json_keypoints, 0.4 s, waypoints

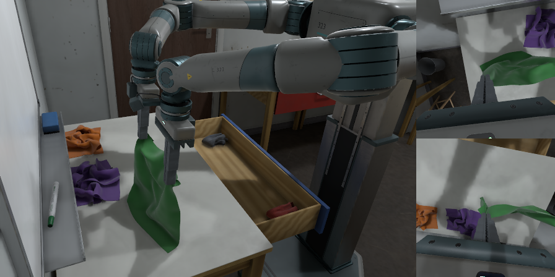R 697 -120 997, 8 0 -100, 0 100 0, 2. L 698 116 996, 8 0 -100, -1 -100 0, 2. Base. Camera 911 714 1469, -40 -77 -49, -90 44 5
{"right": {"points": [687.1, -119.3, 1116.6, 697.2, -130.6, 997.0, 697.2, -108.5, 997.0]}, "left": {"points": [687.4, 115.1, 1115.5, 697.4, 104.8, 995.8, 697.6, 126.4, 995.9]}, "base": [0.0, 0.0, 0.000]}

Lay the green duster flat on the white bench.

{"right": {"points": [537.3, -119.5, 997.6, 575.3, -129.5, 883.7, 575.5, -108.7, 883.8]}, "left": {"points": [538.5, 117.4, 997.6, 576.1, 107.2, 883.7, 576.2, 127.2, 883.7]}}
